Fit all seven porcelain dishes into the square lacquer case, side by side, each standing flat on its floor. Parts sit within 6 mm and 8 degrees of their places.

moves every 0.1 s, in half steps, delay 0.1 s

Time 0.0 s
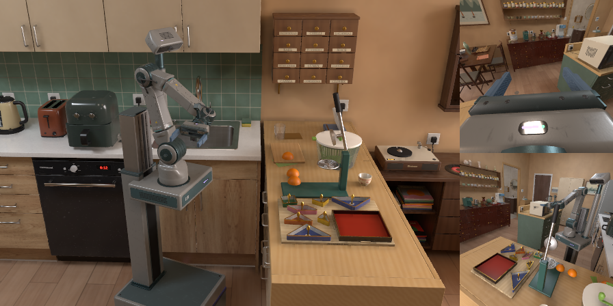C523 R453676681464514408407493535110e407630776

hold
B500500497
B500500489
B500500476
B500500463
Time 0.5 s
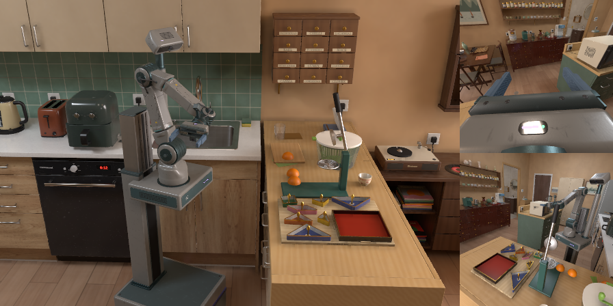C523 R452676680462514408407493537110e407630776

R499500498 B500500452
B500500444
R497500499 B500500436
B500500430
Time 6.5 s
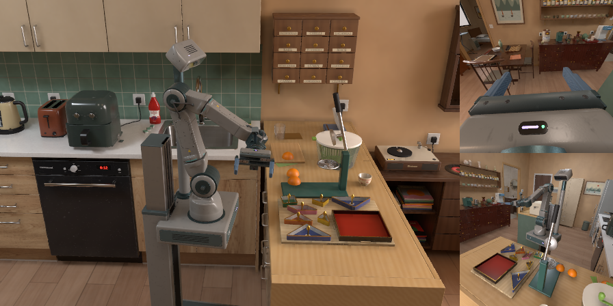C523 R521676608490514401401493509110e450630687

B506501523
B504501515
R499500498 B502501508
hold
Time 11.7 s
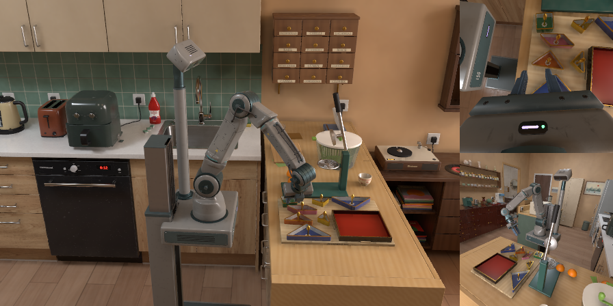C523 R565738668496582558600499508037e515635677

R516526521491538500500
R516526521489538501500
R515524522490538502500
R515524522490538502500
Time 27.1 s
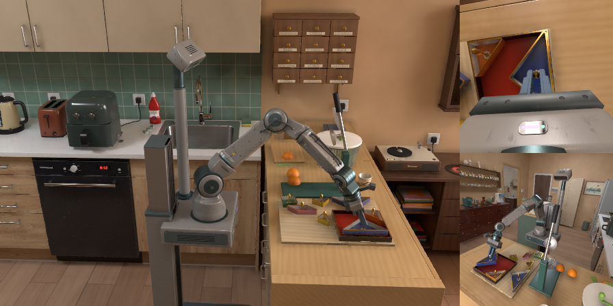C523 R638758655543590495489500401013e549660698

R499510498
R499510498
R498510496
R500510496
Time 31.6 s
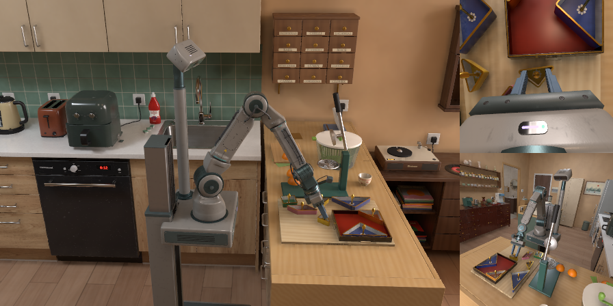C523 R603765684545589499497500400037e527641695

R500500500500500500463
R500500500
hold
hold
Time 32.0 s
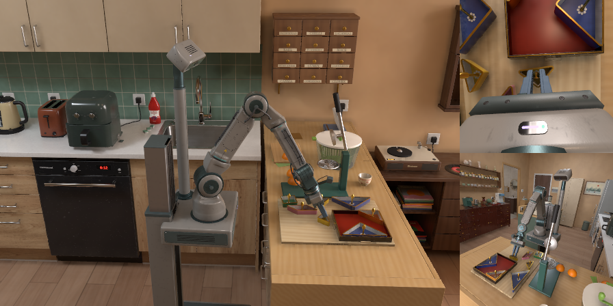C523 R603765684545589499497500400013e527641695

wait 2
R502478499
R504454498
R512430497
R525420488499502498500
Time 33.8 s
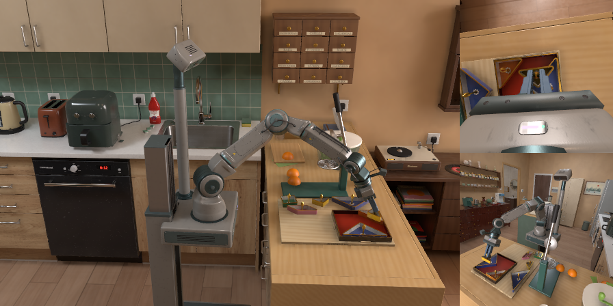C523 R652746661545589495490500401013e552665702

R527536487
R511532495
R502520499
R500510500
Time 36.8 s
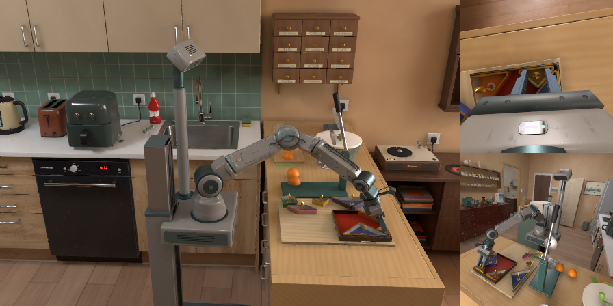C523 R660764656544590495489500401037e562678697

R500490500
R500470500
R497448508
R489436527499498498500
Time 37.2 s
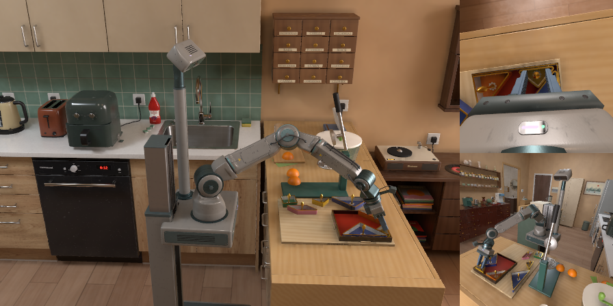C523 R660761656544590495489500401037e561677697

R480446551500496500500
R472468577500494500500
R467490590500494500500
R465500596500494500500
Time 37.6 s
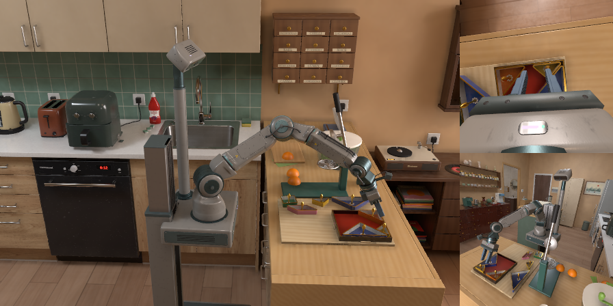C523 R656751666545589496491500400037e555669704

R465502596500494500500
R465504596500494500500
R466502598500494500500
R466502598500494500500
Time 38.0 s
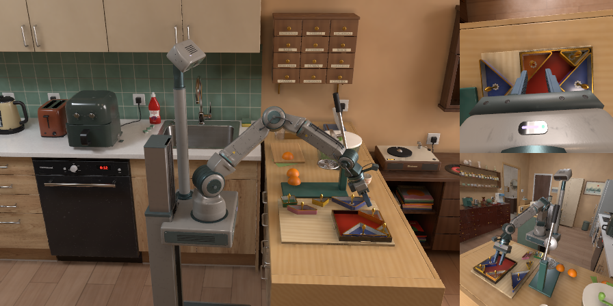C523 R649751687545589498496500400037e547663715

R465502594500494500500
R467504589500494500500
R472504582
R476506571500496500500
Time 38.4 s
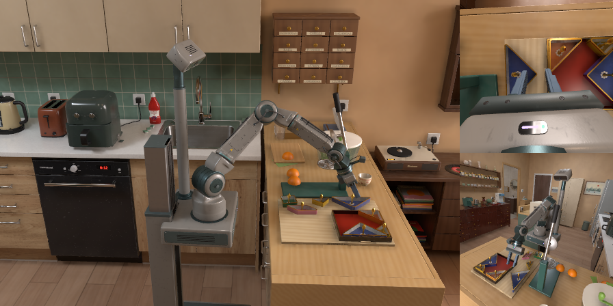C523 R642752707546589500500500400037e538660724

R483510557500496500500
R492514539
R499516525
hold
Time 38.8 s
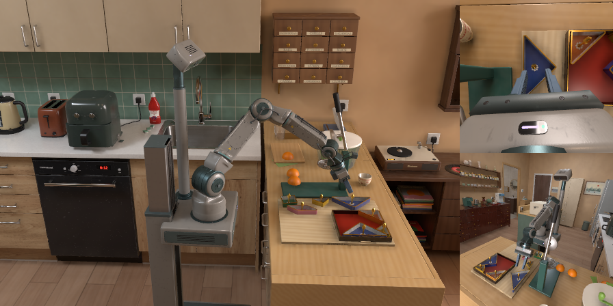C523 R638754720546589501502500400037e535660731

hold
hold
R500500500
hold
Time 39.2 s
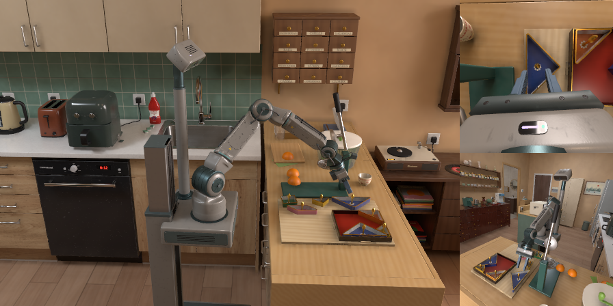C523 R638755721546589501502500400037e535661731

R500500500
hold
hold
R510516498
R517532494
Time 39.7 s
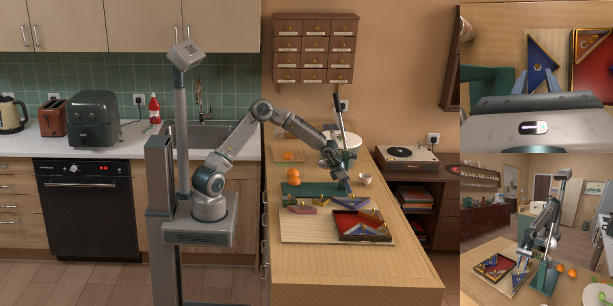C523 R638755721546589501502500400037e535661731

R522542496
R520536500
R513528500
R509520500
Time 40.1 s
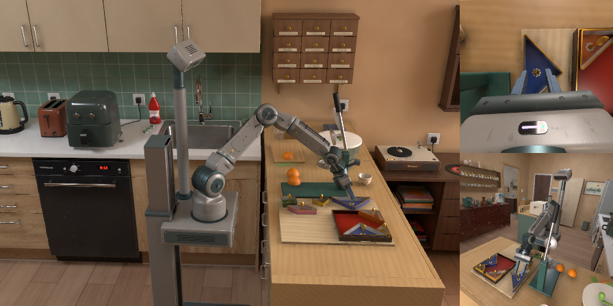C523 R643764720546589501502500400037e541667731

hold
R502502499
hold
R500500500500500500463
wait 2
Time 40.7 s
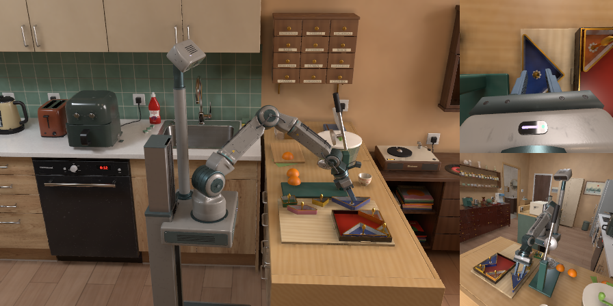C523 R643765720546589501502500400037e542668731

hold
hold
hold
hold
hold
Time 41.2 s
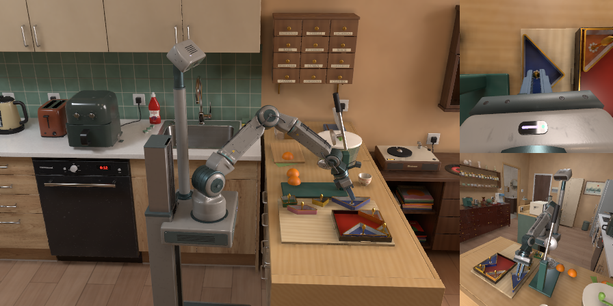C523 R643765720546589501502500400013e542668731

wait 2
R500478500500492500500
R499456498500486500500e488474484
R497442493502476499500e487462468
R493446486502466499500e492458451
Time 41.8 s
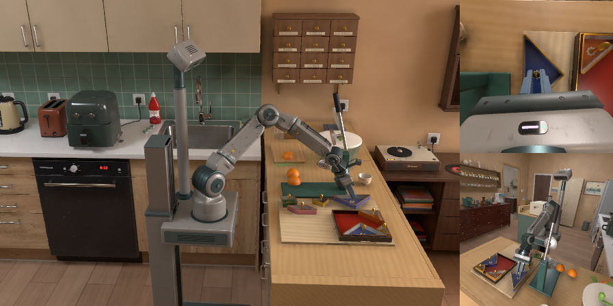C523 R643761720545589503508500400013e541665729

R491452476500462500500e495458438
R486460467500462500500
R484470461500462500500
R481480456500462500500
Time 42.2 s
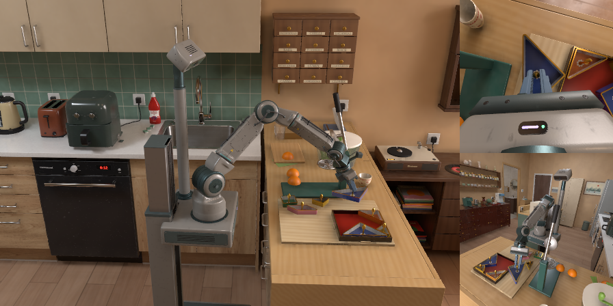C523 R641751716543589515533500406013e539657717

R480488452500462500500
R480494452500460500500
R480498452500460500500
R480500452500460500500
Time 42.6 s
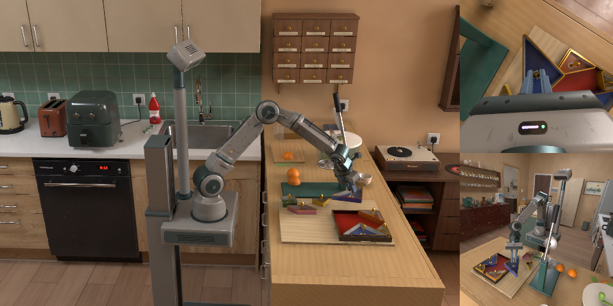C523 R637748706537589527559500419013e540653704

R480498452500462500500
R479498450500462500500
R479500450500462500500
R478500453500460500500
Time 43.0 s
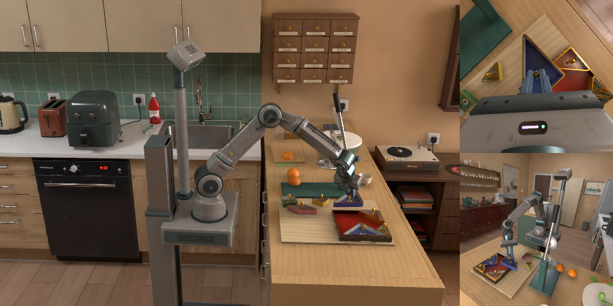C523 R632748695527589538582500442013e543653692

R478500453500460500500
R480500452500462500500
R479504450500462500500
R479506450500462500500
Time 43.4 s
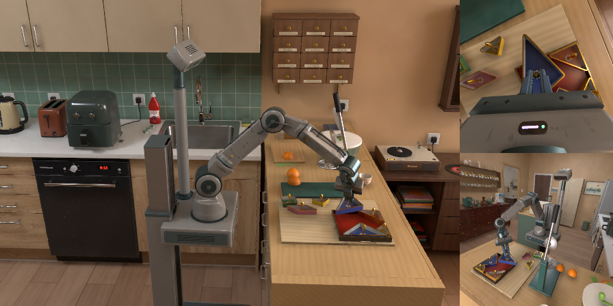C523 R628748685515589544595500468013e546656684

R479512455500462500500
R480518458500462500500
R486526469500470500500
R493530481500480500500
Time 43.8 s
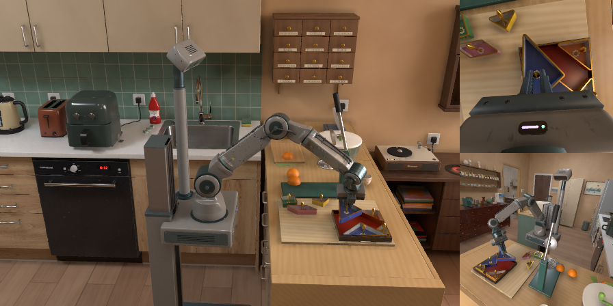C523 R624750676503589546600500493013e549659678

R497524493500490500500
R499512498
hold
hold
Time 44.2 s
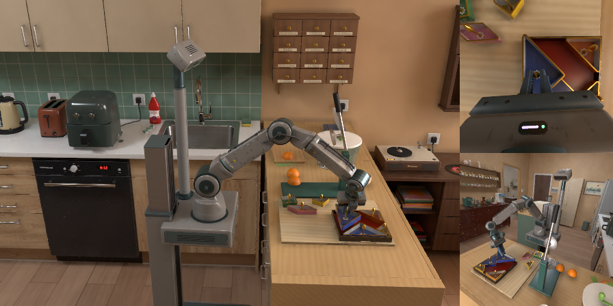C523 R623755674499588547600500502013e551663676

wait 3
R500502500
R498506501
R499508503
R499510503
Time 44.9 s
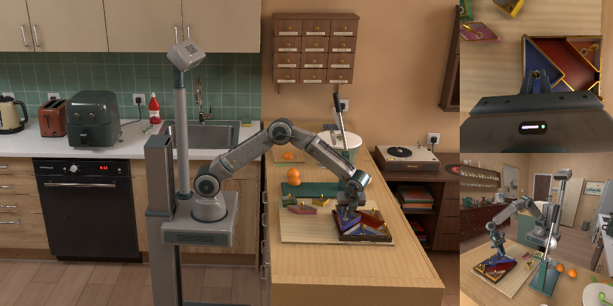C523 R623756674499589546600500502013e552663676

R500510500
R500510500
R500510500
R497510499
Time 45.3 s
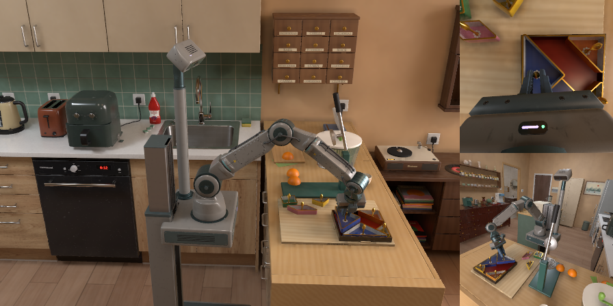C523 R623758674499589547600500502013e552664676

R498510496
R497508495
R497508495
R497510495
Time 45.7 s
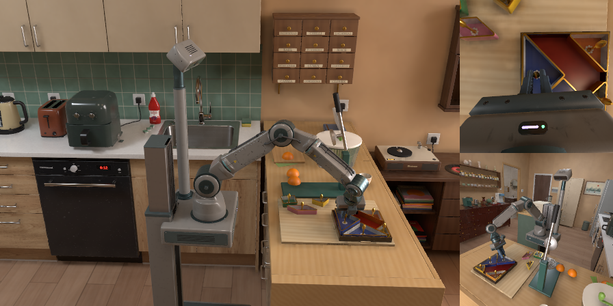C523 R622761673499589547600500502013e553665675

R497510495
R498510496
R499508498
hold
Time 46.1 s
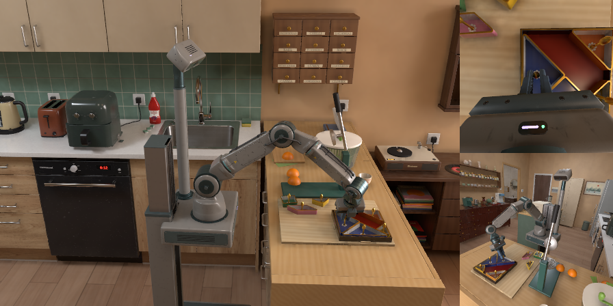C523 R622763673499588547600500502013e553666675

hold
R500500500
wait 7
R500500500500500500523
hold
hold
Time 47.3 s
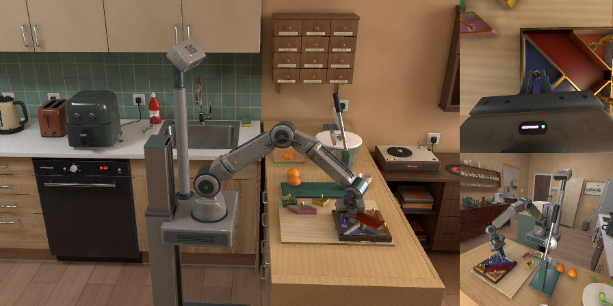C523 R622763673499588547600500502015e554666675

hold
R500496500
R500478500
R496454502500504500500
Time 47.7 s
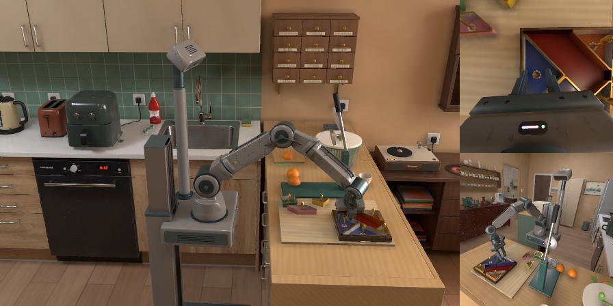C523 R622763673499588547600500502036e554666675

R479440516498512501500
R456440534498522501500
R436460552500528500500
R423484563500530500500
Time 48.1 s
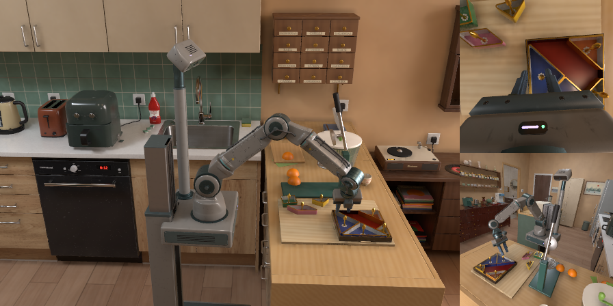C523 R618752676503589546600500493036e546656678

R419500567498530501500
R417502568498532501500
R417502568498532501500
R417502568498530501500
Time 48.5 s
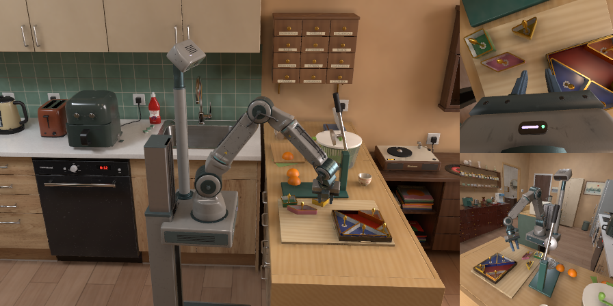C523 R601751690513589543596500471036e529642686

R417504568498530501500
R417504568501530502500
R420502564501530502500
R425502562498528501500
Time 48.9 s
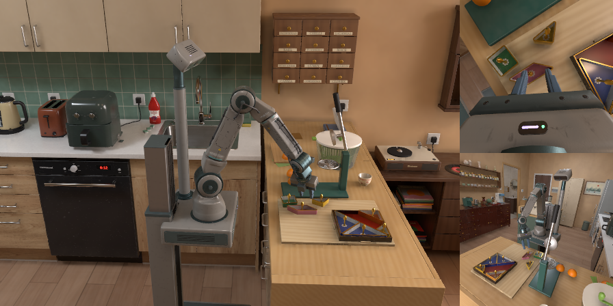C523 R583751705522590538586500450036e512633690

R433504556498524501500
R445508548500520500500
R462512538501514502500
R476516529501508502500
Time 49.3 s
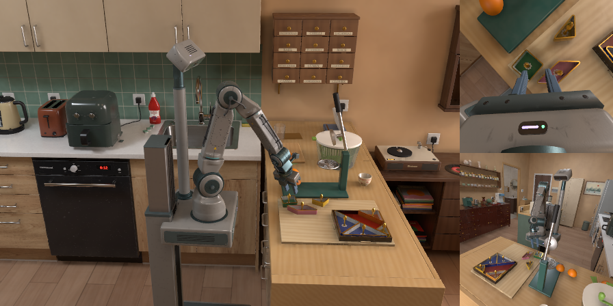C523 R568753717529590532575500434036e499629692

R490512516
hold
R500500500500500500500
hold
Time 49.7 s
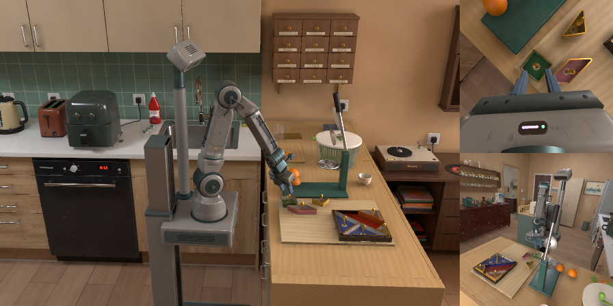C523 R566755720530590532573500432036e499630693

hold
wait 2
R506516508
R511532515
R515542517
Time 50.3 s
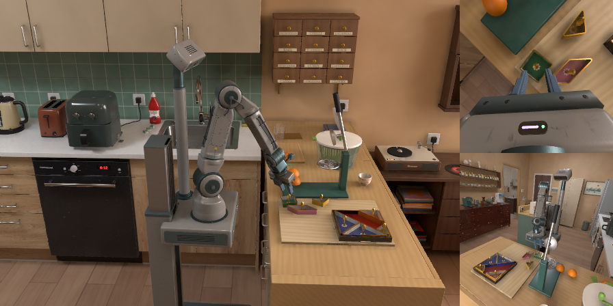C523 R566756721530590532573500432036e501630693

R513538514
R509530509
R506520508500500500500
hold
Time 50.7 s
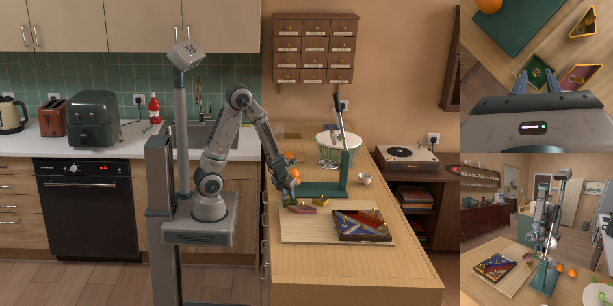C523 R569764724530590532573500432036e512634696

R501502502
hold
R500500500500500500464
hold
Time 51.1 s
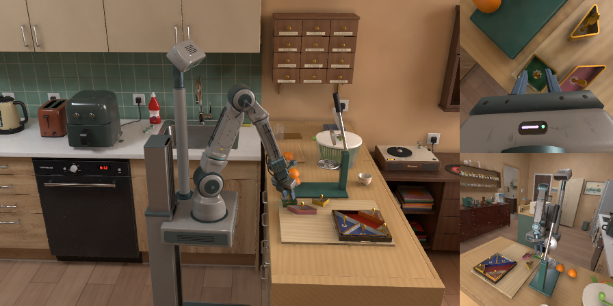C523 R569765724530590532573500432036e513634697

hold
hold
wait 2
R500474500500502500500
R504446498500504500500
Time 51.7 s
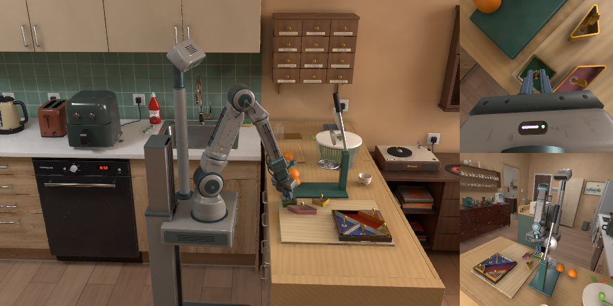C523 R569765725529590532573500432013e511633696

R513424490500510500500
R528420480500516500500
R557444462500524500500
R585474445500528500500
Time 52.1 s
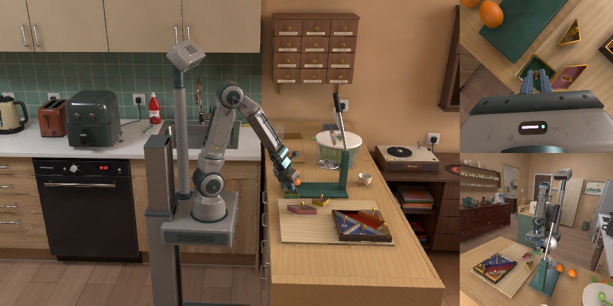C523 R572751723532590530568500427013e500630694

R598494436500530500500
R600500435500530500500
R595500435499530498500
R598500436499530498500
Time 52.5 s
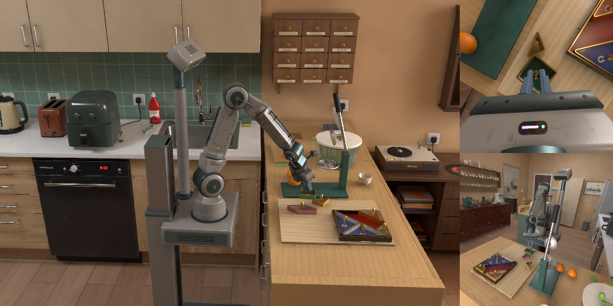C523 R591748710537590522551501414013e508632696

R598500436499530498500
R597500434500530500500
R597498434502528499500
R598498436501528497500
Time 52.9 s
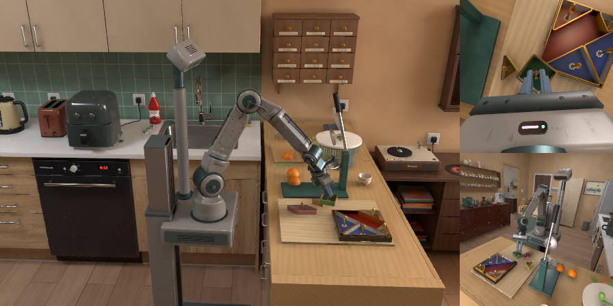C523 R612748696541590513531500405013e522639699

R596500437499530498500
R595500438499530498500
R594500441499528498500
R589502440500526500500
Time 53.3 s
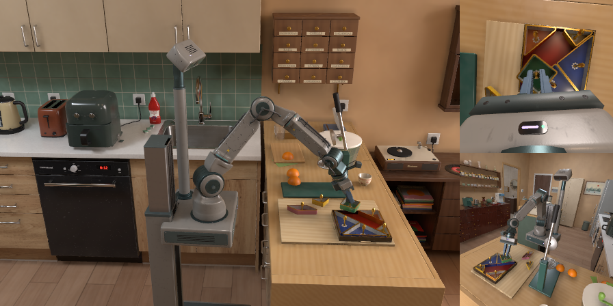C523 R633748683543590504510500401013e536649703

R576512451500524500500
R561520460499520498500
R538528473499512498500
R520530486499506498500
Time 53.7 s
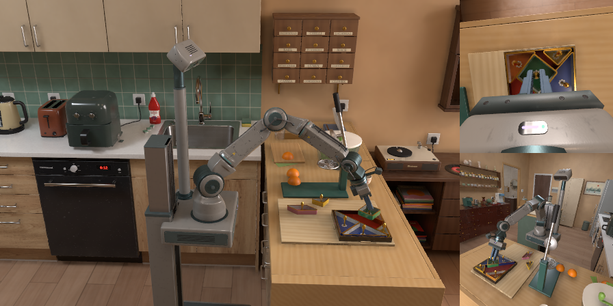C523 R651751671543590496491500400013e551664703

R506522495499504498500
R502510499
hold
R500502500
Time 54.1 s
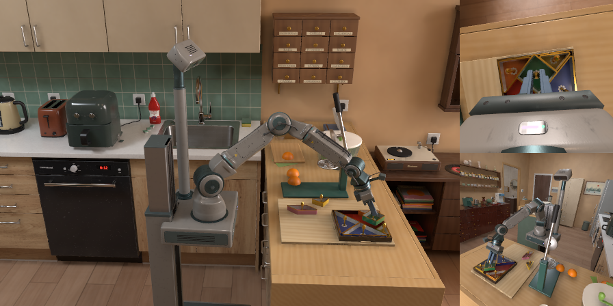C523 R652755670543590494489499401013e553666703

hold
hold
hold
R498502501
R499506498501500502500
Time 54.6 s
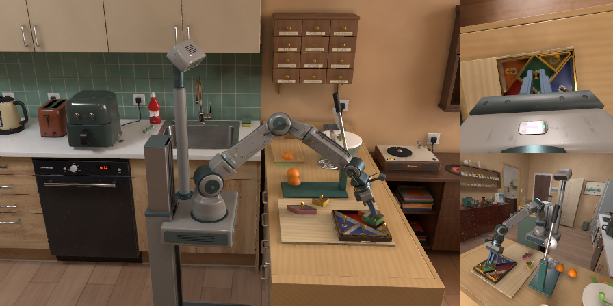C523 R652756670543590495489499401013e553666703

R499510498
R499510498501500502500
R498510501
R500510500
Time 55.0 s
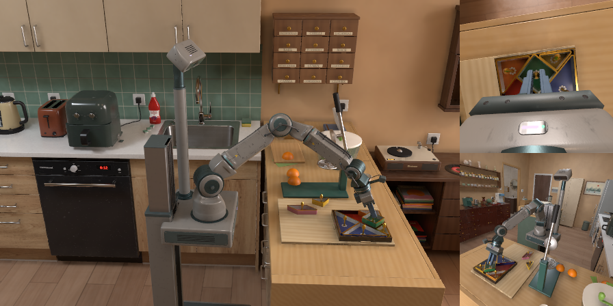C523 R652758670542591495489500401013e554667703

R500512500
R500512500
R499510498
R501510497
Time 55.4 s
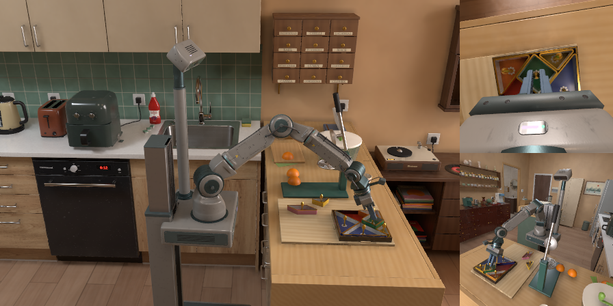C523 R652760670542591495489500401013e554668702

R503510496
R502510499
R502510499
R500510500
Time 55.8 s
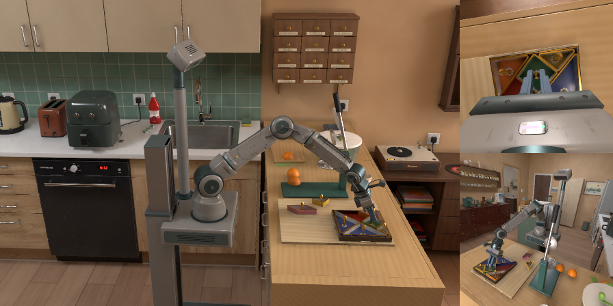C523 R653763669542591495489500401013e556670702

R500508500
hold
hold
R500504500500500500524
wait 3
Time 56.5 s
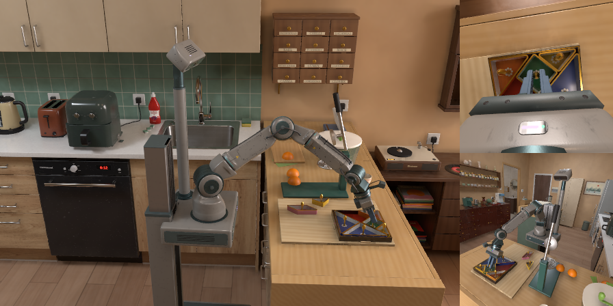C523 R653764669542590495489500401013e556670702

hold
hold
hold
hold
R499488498
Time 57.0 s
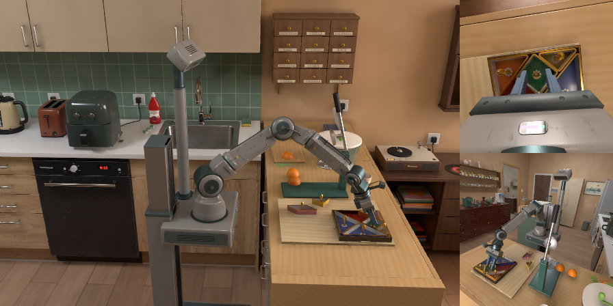C523 R653764669542591495489500401037e556670702

R499466498
R489444505500498500500
R467436515500496500500
R442446527500494500500
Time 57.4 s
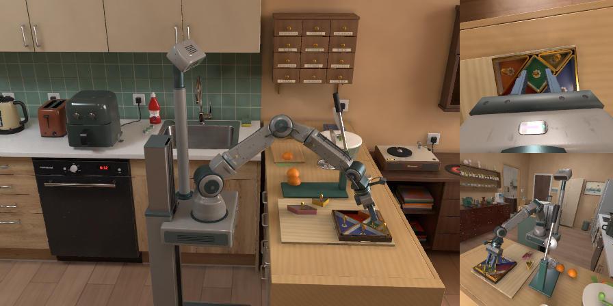C523 R652758669542590495489500401037e554667702

R420470536500494500500
R407492542500494500500
R404500545501494502500
R404502545501494502500
